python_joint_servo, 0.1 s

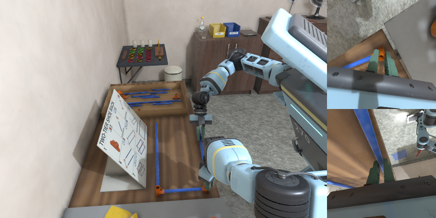R joints 118 71 -117 110 -69 46 -62, 435 -289 33, 3 52 -85, -100 7 0, 11. L joints 123 11 -114 98 -88 67 43, 454 10 50, 0 0 -100, 67 74 0, 15. Torso joints 390. Base. Camera 628 535 770, -1 -83 -55, -100 3 -3
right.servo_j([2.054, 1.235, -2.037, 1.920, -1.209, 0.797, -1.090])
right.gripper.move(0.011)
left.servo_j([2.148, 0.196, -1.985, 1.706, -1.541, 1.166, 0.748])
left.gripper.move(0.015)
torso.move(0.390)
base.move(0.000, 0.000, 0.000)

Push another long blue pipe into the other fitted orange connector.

right.servo_j([2.036, 1.168, -2.003, 1.824, -1.142, 0.851, -1.198])
right.gripper.move(0.000)
left.servo_j([2.147, 0.196, -1.984, 1.706, -1.542, 1.166, 0.741])
left.gripper.move(0.000)
